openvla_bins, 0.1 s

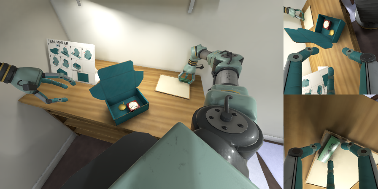R 360 -121 839, -1 66 75, -43 68 -60, 62, tips 0 -39 146, 34 19 146, -34 19 146. L -328 -22 442, 55 27 79, -3 95 -30, 71, tips 0 43 146, 38 -22 146, -38 -22 147. Base. Head -40 48. Camera 575, 1 -66 -75

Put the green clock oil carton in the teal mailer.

128 128 128 128 128 128 110 128 128 128 128 128 128 128 128 128 128 128 128 128 128 128 127 128 128 128 128 128 128 128 128 128 128 128 128 128 128
